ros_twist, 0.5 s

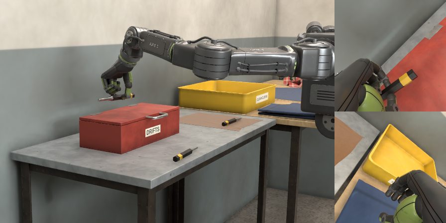R 372 -408 166, 0 0 -100, 100 0 0, 32, tips 15 23 124, 21 70 126, 4 70 125, -12 71 122, -27 73 109. L 581 416 139, -4 1 -100, -100 8 4, 4, tips 18 -33 106, 18 -59 107, 7 -45 63, -10 -43 56, -22 -42 51. Base. Camera -450 1573 383, 58 -80 -18, -81 -59 1

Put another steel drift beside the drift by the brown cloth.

right_twist: {linear: {x: 0.000, y: 0.000, z: 0.000}, angular: {x: 0.00, y: 0.00, z: 0.00}}
right_gripper: {position: 0.032}
right_thumb: {thumb_x: 0.000, thumb_y: 0.000, thumb_z: 0.000}
right_index: {index_x: 0.000, index_y: 0.000, index_z: 0.000}
right_middle: {middle_x: 0.000, middle_y: 0.000, middle_z: 0.000}
right_ring: {ring_x: 0.000, ring_y: 0.000, ring_z: 0.000}
right_little: {little_x: 0.000, little_y: 0.000, little_z: 0.000}
left_twist: {linear: {x: 0.000, y: 0.000, z: 0.000}, angular: {x: 0.00, y: 0.00, z: 0.00}}
left_gripper: {position: 0.000}
left_thumb: {thumb_x: 0.000, thumb_y: 0.000, thumb_z: 0.000}
left_index: {index_x: 0.000, index_y: 0.000, index_z: 0.000}
left_middle: {middle_x: 0.000, middle_y: 0.000, middle_z: 0.000}
left_ring: {ring_x: 0.000, ring_y: 0.000, ring_z: 0.000}
left_little: {little_x: 0.000, little_y: 0.000, little_z: 0.000}
cmd_vel: {linear: {x: -0.034, y: -0.111}, angular: {z: 0.139}}
